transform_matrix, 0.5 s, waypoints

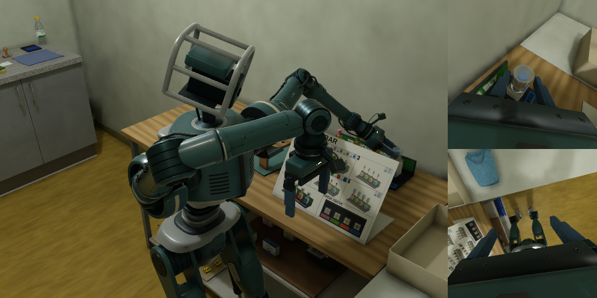R 413 -49 446, 0 0 -100, 0 -100 0, 110. L 221 790 129, 77 36 -53, 43 -90 1, 48. Base. Camera 913 -748 1073, -64 58 -50, 69 72 -4
right matrix: 1.000 0.000 0.000 0.413 0.000 -1.000 0.000 -0.049 0.000 0.000 -1.000 0.446; gripper: 0.110
left matrix: 0.476 0.428 0.768 0.221 0.231 -0.904 0.361 0.790 0.849 0.005 -0.529 0.129; gripper: 0.048
base: 0.000 0.000 0.000

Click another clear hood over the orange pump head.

right matrix: 1.000 -0.001 -0.001 0.413 -0.001 -1.000 0.000 -0.049 -0.001 0.000 -1.000 0.446
left matrix: 0.486 0.428 0.762 0.193 0.227 -0.904 0.363 0.795 0.844 -0.004 -0.536 0.170; gripper: 0.052
base: -0.001 0.000 0.000
